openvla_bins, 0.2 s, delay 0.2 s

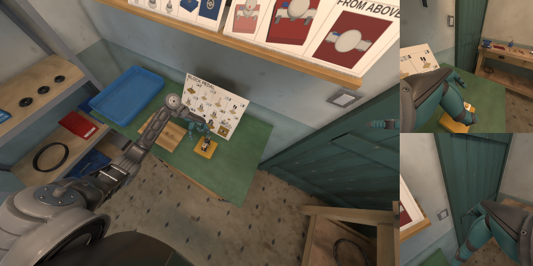R 415 -17 269, 0 -15 99, 100 1 0, 96, tips 15 -12 123, 21 106 124, 4 106 125, -13 107 122. L 0 18 689, 11 89 44, -98 18 -12, 47, tips 15 -4 124, 15 -89 125, 6 -44 74, -10 -40 66. Base. Head 31 64. Camera 846, 0 -44 -90

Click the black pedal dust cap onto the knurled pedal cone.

128 128 128 128 128 128 255 128 128 128 128 128 128 128 128 128 128 128 128 109 129 111 147 117 115 124 128 128 128 128 128 128 128 128 128 128 128 128 128 128 128 128 128
